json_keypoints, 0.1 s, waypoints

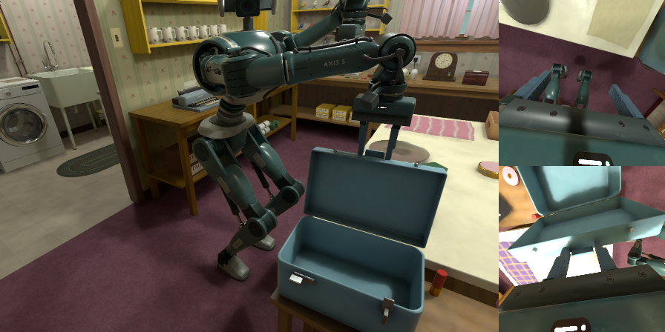R 575 -321 235, 1 0 -100, -100 -7 -1, 46. L 415 -34 365, 0 0 -100, 0 -100 0, 110. Camera 659 -935 501, -51 73 -46, 83 55 -4
{"right": {"points": [574.0, -321.4, 355.0, 607.6, -318.9, 235.2, 541.7, -323.2, 234.8]}, "left": {"points": [415.3, -34.0, 485.4, 415.3, -99.0, 365.4, 415.3, 31.0, 365.4]}}

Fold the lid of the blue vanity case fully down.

{"right": {"points": [573.6, -322.2, 355.6, 603.1, -320.0, 235.8, 545.6, -323.1, 235.4]}, "left": {"points": [415.1, -34.1, 485.1, 415.1, -99.1, 365.1, 415.1, 30.9, 365.1]}}
